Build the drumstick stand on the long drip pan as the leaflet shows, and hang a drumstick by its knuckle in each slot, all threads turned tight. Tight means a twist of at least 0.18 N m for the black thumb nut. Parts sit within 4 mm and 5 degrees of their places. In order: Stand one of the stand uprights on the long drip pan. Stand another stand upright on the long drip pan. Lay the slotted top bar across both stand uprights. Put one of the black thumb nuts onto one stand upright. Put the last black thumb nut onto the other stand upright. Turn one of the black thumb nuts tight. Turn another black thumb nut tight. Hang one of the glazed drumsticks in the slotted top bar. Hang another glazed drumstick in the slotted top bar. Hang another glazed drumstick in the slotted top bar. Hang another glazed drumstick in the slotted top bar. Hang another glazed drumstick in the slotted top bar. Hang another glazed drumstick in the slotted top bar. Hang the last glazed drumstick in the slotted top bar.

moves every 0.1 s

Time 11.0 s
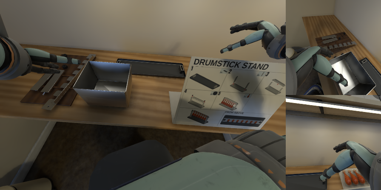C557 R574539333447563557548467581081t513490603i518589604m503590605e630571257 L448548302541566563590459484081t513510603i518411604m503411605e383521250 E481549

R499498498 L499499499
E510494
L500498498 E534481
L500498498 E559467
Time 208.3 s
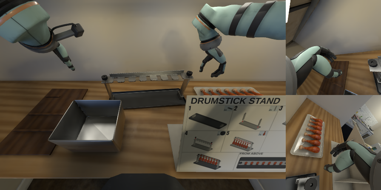C547 R573562343496599511584509446037t513514605i520564605m506565605e592511287 L434544326499597523568518429036t513485604i520436605m505436605e388503256 E500538

R524502482504519502500e522502486 L494494494
R524501482504519503500 L498497497500500501500
R523501482504518503500
R522501482504518502500
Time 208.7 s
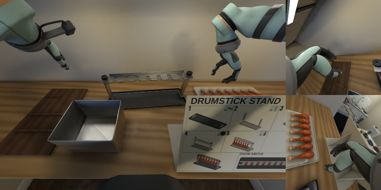C547 R584563335497598520562518424037t513514605i520564605m506565605e603513279 L431541324498597525568520430036t513485604i520436605m505436605e386504254 E500538

R520500482504518502500
R518501484504518502500 L500499499
R516501485504519502500
R513500487503519502500
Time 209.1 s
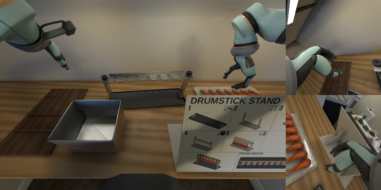C547 R592564329500596527538525411037t513514605i520564605m506565605e612516272 L431542324497597525568520430036t513485604i520436605m505436605e386503254 E500538

R510500488502518502500
R506501490501518501500
R504500492501518501500
R501499493501519501500
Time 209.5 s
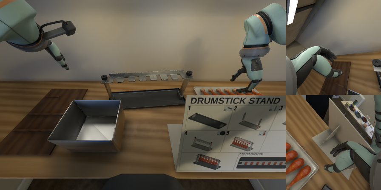C547 R596565325506596529511528405037t513514605i520564605m506565605e616519268 L431542324497597525569520430036t513485604i520436605m505436605e386503254 E500538

R498499494501519501500
R495500496500518501500
R493500497499518501500
R490499499499519500500
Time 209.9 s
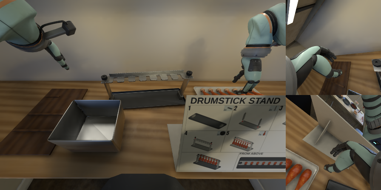C547 R595565323513596526483528405037t513514605i520564605m506565605e618522268 L431542324497597525568520430036t513485604i520436605m505436605e386503254 E500538

R488498500498519500500
R489499500498519501500
R491499500498519501500
R493498500498518501500
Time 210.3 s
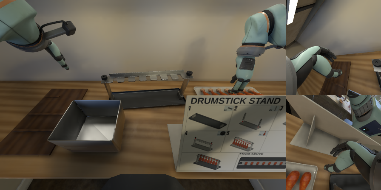C547 R590565323519596518456525414037t513514605i520564605m506565605e617524271 L431542324497597525568520430036t513485604i520436605m505436605e386503254 E500538

R495498500498518502500
R498499499498519502500
R501498499498519502500
R504498499497518502500
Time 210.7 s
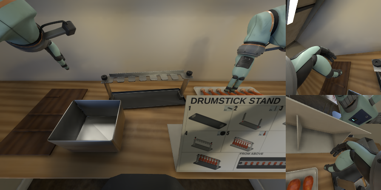C547 R589565323521597509433521429037t513514605i520564605m506565605e618527271 L431542324497597525568520430036t513485604i520436605m505436605e386503254 E500538

R506498498497518502500
R508498498497518502500
R511498498497518502500
R514498497497519503500
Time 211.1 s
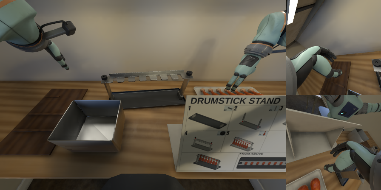C547 R593565323519598498415516450037t513514605i520564605m506565605e620529268 L431542324497597525568520430036t513485604i520436605m505436605e386503254 E500538

R515497497497519503500
R517497497496518503500
R518497497496518503500
R518497497497518503500
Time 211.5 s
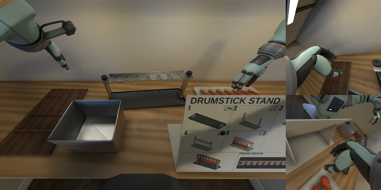C547 R600564322512599488403509475037t513514605i520564605m506565605e623531264 L431542324497597525568520430036t513485604i520436605m505436605e386503254 E500538

R518498496497518503500
R518497496497518503500
R518497496497518503500
R518498497496518503500
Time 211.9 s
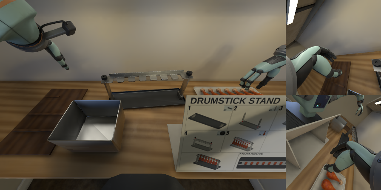C547 R608564320503598481400503503037t513514605i520564605m506565605e626532260 L431542324497597525568520430036t513485604i520436605m505436605e386503254 E500538

R518498497496518503500
R517497497497517502500
R514497496498515502500
R509498497498510501500
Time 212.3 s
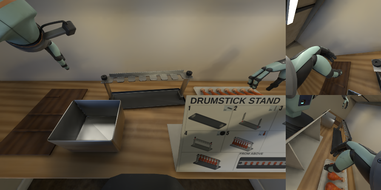C547 R616563319493597476404500528037t513514605i520564605m506565605e627532256 L431542324497597525568520430036t513485604i520436605m505436605e386503254 E500538

R505498498499505500500
R501498499500502500500
hold
hold
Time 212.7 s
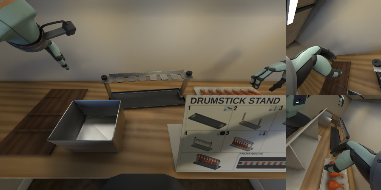C547 R617563319491597476406500533037t513514605i520564605m506565605e628532255 L431542324497597525568520430036t513485604i520436605m505436605e386503254 E500538

R499498498500500500500
hold
hold
L498499498
hold
